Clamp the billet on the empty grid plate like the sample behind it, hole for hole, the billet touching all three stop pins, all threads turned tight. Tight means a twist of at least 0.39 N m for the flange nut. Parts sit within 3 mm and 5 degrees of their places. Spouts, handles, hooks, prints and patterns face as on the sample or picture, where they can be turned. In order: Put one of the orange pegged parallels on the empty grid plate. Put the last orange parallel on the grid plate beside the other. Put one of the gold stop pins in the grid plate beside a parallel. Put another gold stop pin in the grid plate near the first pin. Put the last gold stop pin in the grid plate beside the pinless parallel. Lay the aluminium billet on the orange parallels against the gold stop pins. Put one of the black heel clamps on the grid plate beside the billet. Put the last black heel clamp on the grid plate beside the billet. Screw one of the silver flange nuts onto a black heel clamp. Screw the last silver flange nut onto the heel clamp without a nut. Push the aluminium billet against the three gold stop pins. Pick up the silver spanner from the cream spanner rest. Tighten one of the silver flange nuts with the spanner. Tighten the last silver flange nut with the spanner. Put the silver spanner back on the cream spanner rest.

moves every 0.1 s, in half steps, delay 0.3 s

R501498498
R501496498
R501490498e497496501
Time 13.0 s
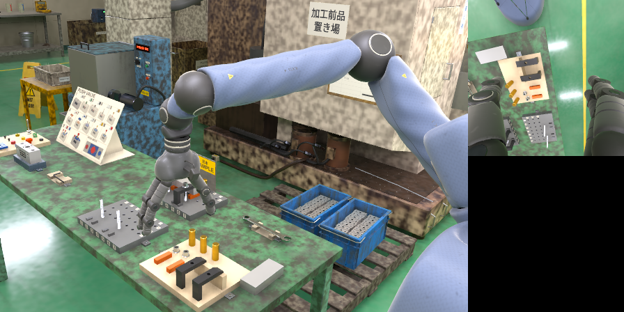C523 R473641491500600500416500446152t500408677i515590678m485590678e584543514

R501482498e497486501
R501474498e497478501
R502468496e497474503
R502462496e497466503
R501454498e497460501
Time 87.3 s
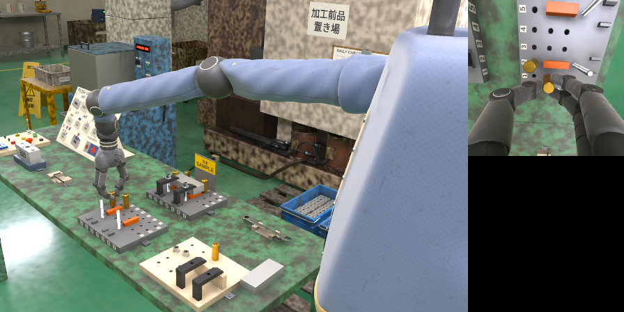C523 R400690614501600500431500428009t500485676i515517678m485515678e495570567

hold
R509498495
Rt500508497i500492497m500493498
Rt500503499i500497499m500498499
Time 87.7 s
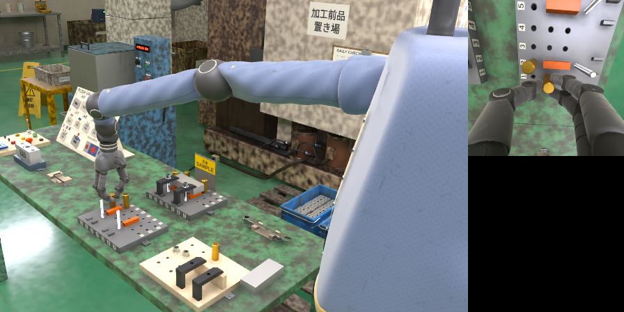C523 R399692614500600500431500428009t500485676i515517678m485515678e495572566

Rt500499500i500501500m500501500
Rt500498500i500502500m500502500
Rt500497500i500503500m500503500
Rt500496500i500504500m500504500
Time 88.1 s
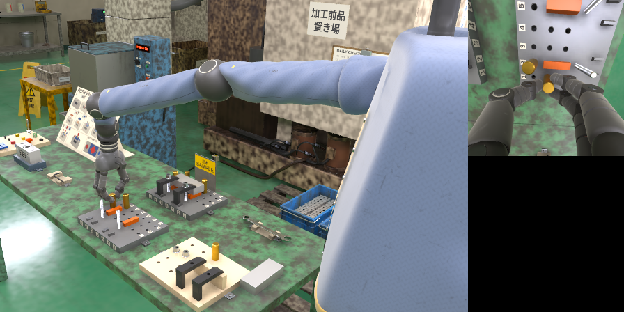C523 R400692614500600500431500428010t500484677i515517678m485516678e495572566

Rt500494500i500507500m500507500
Ri500504500
Ri500501500m500503500
hold
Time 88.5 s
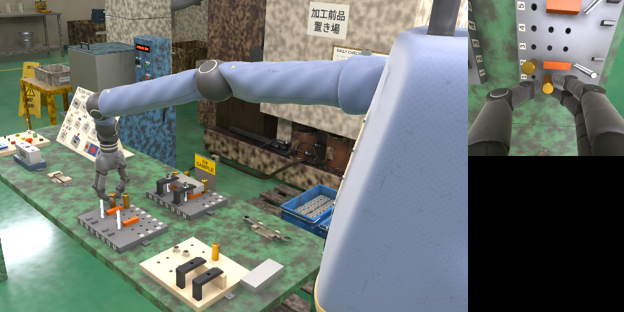C523 R400692614500600500431500428018t500480677i515521678m485519678e495572566

Rt500499500
R507490494
R507482494
R507472494
R509464493
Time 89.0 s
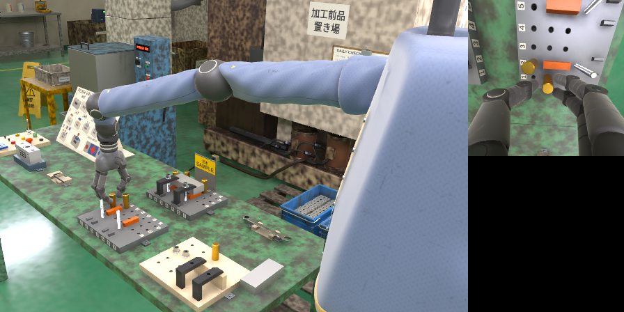C523 R400692614500600500431500428025t500476677i515523678m485523678e495572566

R522454483
R541452469
R560458458
R571468447
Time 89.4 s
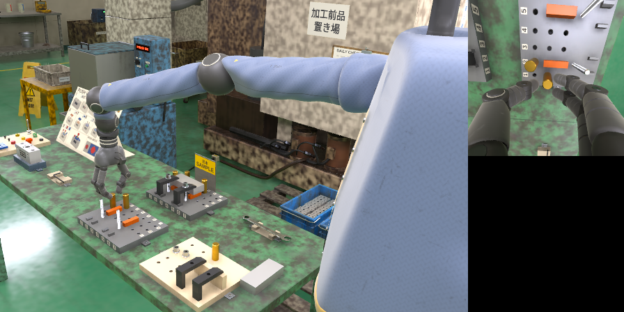C523 R400686614500600500431500428025t500475677i515523678m485523678e497568569

R579476437
R584482431
R588486428
R590490426
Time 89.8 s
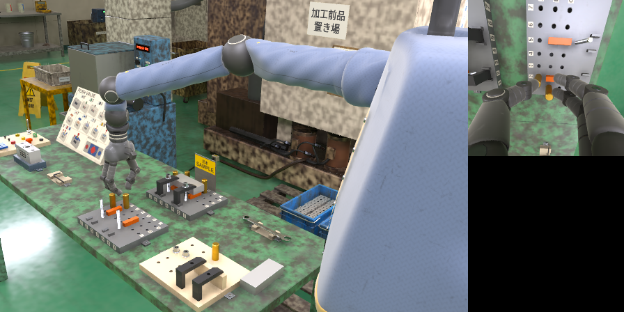C523 R412678605500600501431501428025t500475677i515523678m485523678e513557586

R592494427e567498542
R592496427e563498536
R592498427e559502530
R590498426e555504529
